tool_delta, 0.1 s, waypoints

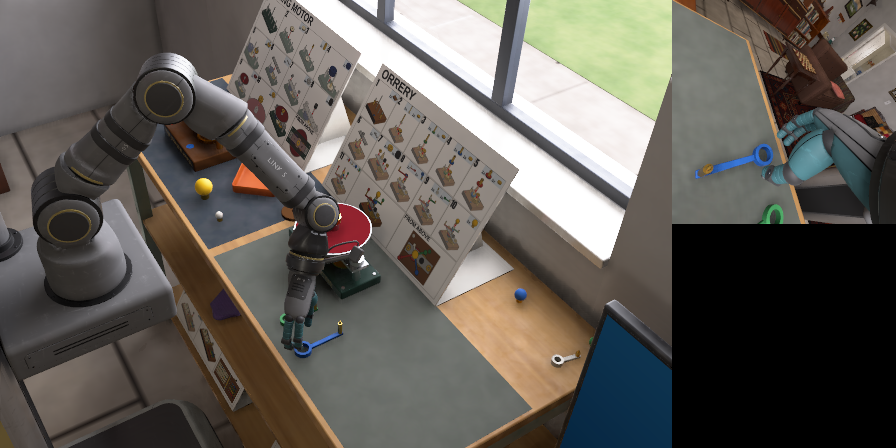R -61 999 842, 0 100 0, -36 0 -93, 42, tips 12 12 104, 20 67 106, 5 66 105. Base. Camera 1043, 0 66 75, 100 0 0

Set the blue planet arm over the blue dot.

R503505505500500502499t501500500i500499500m500500500 B500499500
